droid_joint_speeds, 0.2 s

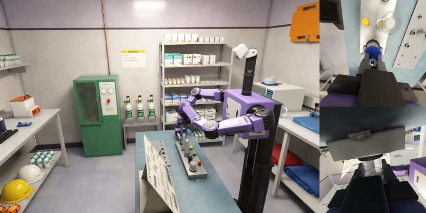R joints 86 57 48 94 35 -67 59, 433 -140 79, -3 99 -15, -100 -3 0, 51. L joints 72 -8 104 74 -68 -125 -149, 433 -143 146, 0 0 -100, 100 -3 0, 23. Torso joints 827. Base. Camera 727 1163 792, -8 -95 -32, -100 9 -1

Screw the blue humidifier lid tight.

[0.00, 0.00, 0.00, 0.00, 0.00, 0.00, 0.00, 0.56, 0.00, 0.00, 0.00, 0.00, 0.00, 0.00, -0.08, 1.00, 0.000, 0.000, 0.000, 0.00]
